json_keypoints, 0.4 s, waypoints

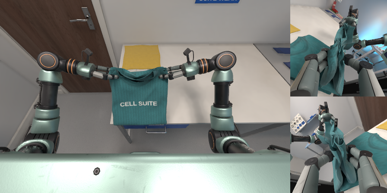R 460 -75 1040, -1 94 -33, 84 -17 -51, 5, tips 0 -10 143, 12 12 145, -12 12 146. L 458 130 1041, 1 -94 -33, -84 -18 51, 6, tips 0 11 143, 12 -13 146, -12 -12 146. Base. Head 0 58. Camera 122 0 1409, 53 0 -85, 0 -100 0
{"right": {"points": [460.7, -187.9, 1079.5, 449.5, -72.4, 1046.4, 470.5, -76.7, 1033.7], "thumb": [0.0, -9.7, 142.8], "index": [11.5, 12.3, 145.4], "middle": [-11.5, 12.3, 146.0]}, "left": {"points": [457.2, 243.6, 1080.8, 447.0, 127.9, 1047.8, 469.0, 132.7, 1034.4], "thumb": [0.0, 10.7, 143.3], "index": [11.5, -12.8, 145.5], "middle": [-11.5, -12.3, 145.7]}, "base": [0.0, 0.0, 0.000], "head": [-0.001, 1.011]}

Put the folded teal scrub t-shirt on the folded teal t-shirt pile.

{"right": {"points": [557.5, -183.4, 997.3, 547.4, -69.9, 958.4, 557.9, -76.4, 942.0], "thumb": [0.0, 2.4, 136.9], "index": [11.5, 1.0, 140.9], "middle": [-11.5, 0.0, 140.6]}, "left": {"points": [553.4, 241.4, 997.2, 544.5, 127.7, 958.4, 554.8, 134.1, 942.4], "thumb": [0.0, -3.3, 136.3], "index": [11.5, -0.2, 140.4], "middle": [-11.5, -0.2, 140.5]}, "base": [-0.1, 0.0, 0.000]}
